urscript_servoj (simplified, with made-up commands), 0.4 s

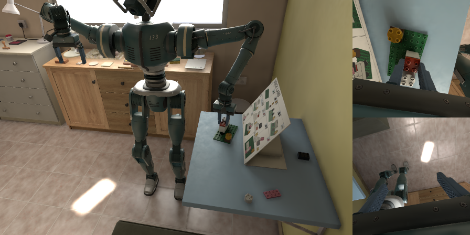R joints -3 117 33 125 -51 96 -134, 292 -297 447, 0 0 -100, 0 -100 0, 110. L joints 29 105 -82 129 -118 43 22, 188 427 80, 0 0 -100, -28 -96 0, 31. Torso joints 487. Base. Camera 1246 416 862, -79 -19 -58, -20 98 -4
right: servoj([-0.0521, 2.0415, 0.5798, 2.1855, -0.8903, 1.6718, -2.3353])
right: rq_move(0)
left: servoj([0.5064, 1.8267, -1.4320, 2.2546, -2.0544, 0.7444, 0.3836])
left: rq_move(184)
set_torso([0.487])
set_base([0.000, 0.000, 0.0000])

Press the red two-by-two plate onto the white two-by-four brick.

right: servoj([-0.0611, 2.0551, 0.5850, 2.1810, -0.8850, 1.6645, -2.3350])
left: servoj([0.4946, 1.7836, -1.4477, 2.2130, -2.0841, 0.7287, 0.3989])
left: rq_move(255)
